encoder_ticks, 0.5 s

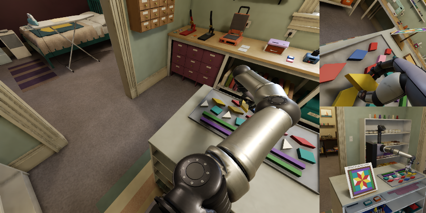R joints 60 113 95 58 79 94 -63, 40 -713 69, 0 -1 -100, -99 -15 0, 30, tips 13 18 104, 20 60 105, 5 60 105, -8 35 47. Torso joints 782. Base. Head -50 47. Camera 101 -65 555, 44 -52 -73, -77 -64 0
2731,3336,3134,2711,2942,3116,1337,30,13,18,104,20,60,105,5,60,105,-8,35,47,782,0,0,2048,1478,2583

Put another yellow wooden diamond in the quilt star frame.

2797,3519,2982,2767,3086,3199,1564,15,14,31,102,19,53,104,5,53,103,-8,36,47,782,0,0,2048,1479,2583
